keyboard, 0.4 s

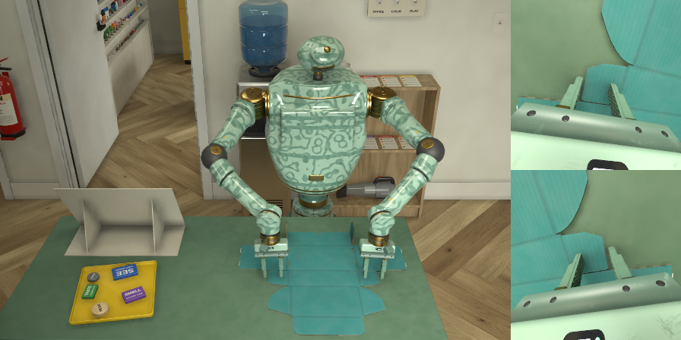R 29 1207 1416, 5 98 -21, -100 6 4, 45. L 369 1206 1399, -8 98 -20, -100 -7 5, 46. Base. Camera 2002, -1 49 87, 100 3 0

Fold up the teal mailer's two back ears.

R> d4 r5 s1 L> a4 r6 w1 x1
